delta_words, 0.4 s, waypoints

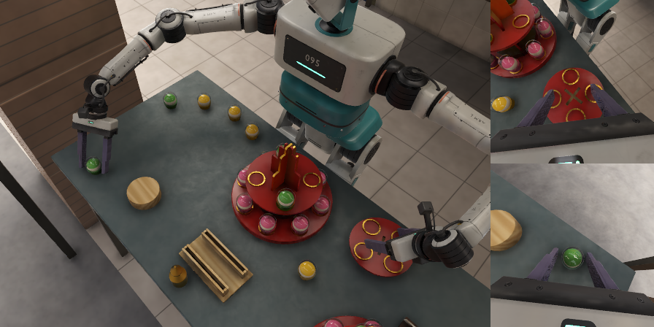R -482 1023 745, -16 82 -55, -96 0 28, 70. L 382 968 469, -17 85 50, 95 0 32, 90. Base. Camera 1832, 0 80 60, 100 0 0

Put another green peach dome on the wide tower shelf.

R right 0 tipaway 0 close 24 L right 0 tipaway 0 B500500500
